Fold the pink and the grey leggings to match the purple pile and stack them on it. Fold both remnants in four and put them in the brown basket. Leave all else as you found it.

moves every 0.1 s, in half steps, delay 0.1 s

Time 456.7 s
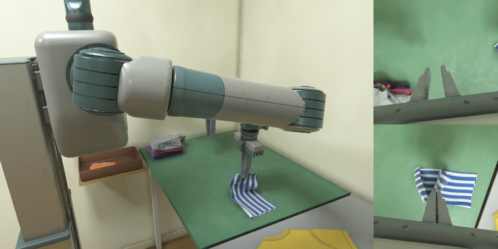C519 R557634477496600507542508410002e568539392 L527621557500600500542500409027e443554572

R489500519493500495500e489494544
R480504535487500494500
R477510547482500490500
R474514555479500488500
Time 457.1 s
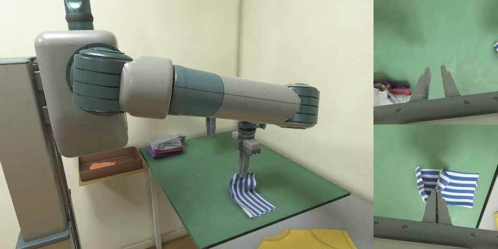C519 R555635482499600502542502409002e565538401 L527621557500600500542500409027e443554572

R473520552478500487500
R474524548479500488500
R476530544481500489500
R480538542482500490500
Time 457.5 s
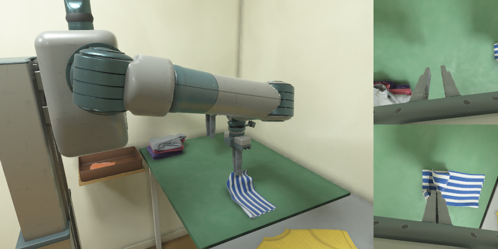C519 R551639490505599490542489410002e557541417 L527621557500600500542500409027e443554572

R481544541482500490500
R482546536484500491500
R484542533487500494500
R487534525492500494500
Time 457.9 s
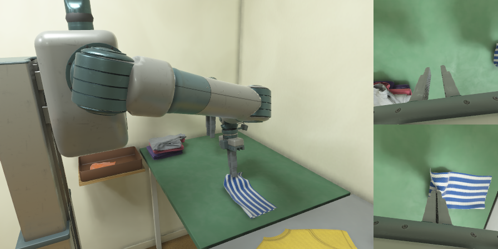C519 R548646496509598481541479411002e546546431 L527621557500600500542500409027e443554572

R490526518495500497500
R494516508
hold
hold
